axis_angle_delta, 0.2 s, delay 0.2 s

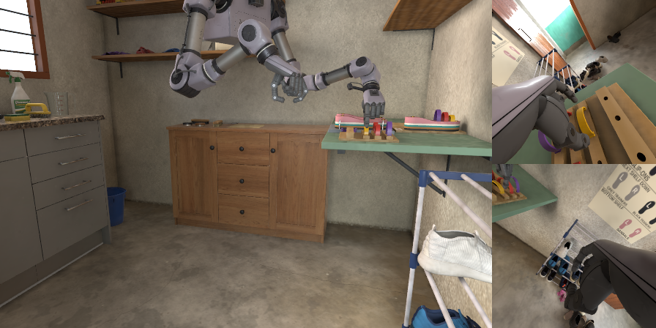R 440 -300 1016, 0 0 -100, 94 34 0, 12, tips 15 27 108, 23 65 110, 5 44 74, -11 40 66, -27 38 59. L 524 185 924, 1 -1 -100, -46 89 -1, 43, tips 15 -7 124, 24 -85 126, 5 -43 74, -11 -40 66, -27 -38 59. Base. Camera 928 -1146 1049, -59 78 -22, 79 61 0

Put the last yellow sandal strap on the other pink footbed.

right position: 0.0 0.0 0.0; rotation: 0.62 -0.39 0.68 0.1; gripper: 1.2; thumb: 0.0 0.0 0.0; index: 0.0 0.0 0.0; middle: 0.0 0.0 0.0; ring: 0.0 0.0 0.0; little: 0.0 0.0 0.0
left position: 0.0 0.0 -2.5; rotation: 0.23 -0.95 0.19 0.1; gripper: 4.3; thumb: 0.0 0.0 0.0; index: 0.0 -0.2 0.0; middle: 0.0 0.0 0.1; ring: 0.0 0.1 0.0; little: 0.0 0.0 0.1
base: 0.0 0.0 0.0
